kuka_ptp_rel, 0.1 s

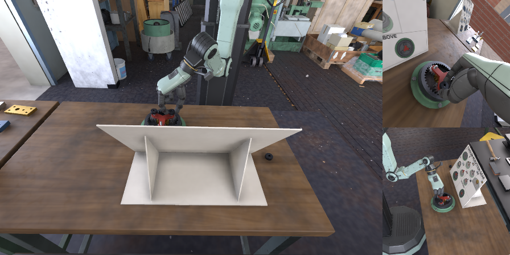R joints 18 -2 130 -29 -102 40, 441 -205 78, 0 0 -100, 34 -94 0, 11, tips 19 35 148, 21 77 150, 9 54 76, -14 52 67. Torso joints 670. Base. Camera 1006 -88 511, -74 -5 -68, -10 99 4

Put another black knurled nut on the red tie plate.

PTP_REL {A1 -0.53, A2 0.28, A3 1.00, A4 -0.18, A5 -1.02, A6 -0.57}
GRIP(11.8)
SET_thumb({thumb_x -0.1, thumb_y -1.6, thumb_z 0.1})
SET_index({index_x -0.2, index_y 1.1, index_z 0.3})
